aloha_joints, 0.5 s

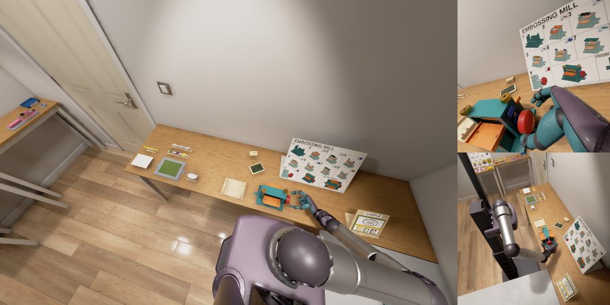R joints 88 107 35 82 19 40 -79, 391 -120 878, 5 86 -51, 100 -5 0, 66, tips 14 6 124, 24 87 126, 6 87 125, -10 40 66, -22 39 60. Torso joints 943. Base. Camera 9 171 1816, 53 16 -83, 28 -96 0
[1.541, 1.861, 0.612, 1.423, 0.329, 0.700, -1.380, 0.69, 0.014, 0.006, 0.124, 0.024, 0.087, 0.126, 0.006, 0.087, 0.125, -0.010, 0.040, 0.066, -0.022, 0.039, 0.060, 0.943, 0.000, 0.000, 0.000]

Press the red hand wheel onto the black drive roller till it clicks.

[1.595, 1.611, 0.664, 1.662, 0.362, 0.673, -1.289, 0.69, 0.015, 0.005, 0.124, 0.024, 0.087, 0.126, 0.006, 0.087, 0.125, -0.010, 0.040, 0.066, -0.022, 0.039, 0.060, 0.943, 0.000, 0.000, 0.000]
